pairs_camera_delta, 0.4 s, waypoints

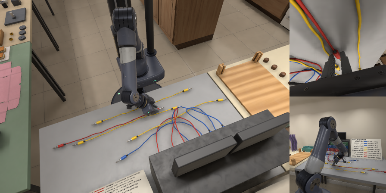R 63 69 1007, 59 30 74, -31 -76 56, 16. Base. Camera 886, -6 -58 -82

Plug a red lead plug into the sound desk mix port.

position x=+0 y=+2 z=+3 rotation rx=+0.0 ry=+0.0 rz=+0.0 grip=-16 | base forward=+0 left=+0 turn_left=+0.0
